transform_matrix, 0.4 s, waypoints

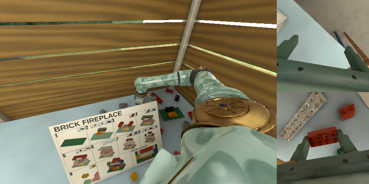R 437 -404 794, 1 0 -100, -42 91 0, 63. L 351 290 1009, 0 0 -100, 0 100 0, 110. Base. Head -48 40. Camera 155 -63 1308, 51 -57 -64, -74 -67 0
right matrix: -0.909 -0.418 0.009 0.437 -0.418 0.909 0.003 -0.404 -0.010 -0.001 -1.000 0.794; gripper: 0.063
left matrix: -1.000 -0.005 0.004 0.351 -0.005 1.000 0.003 0.290 -0.004 0.003 -1.000 1.009; gripper: 0.110
base: 0.000 0.000 0.000
head: -0.840 0.699

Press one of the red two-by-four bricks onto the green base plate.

right matrix: -0.781 -0.624 0.009 0.366 -0.624 0.781 0.000 -0.457 -0.007 -0.005 -1.000 0.821; gripper: 0.053
left matrix: -1.000 -0.005 0.004 0.351 -0.005 1.000 0.003 0.290 -0.004 0.003 -1.000 1.010
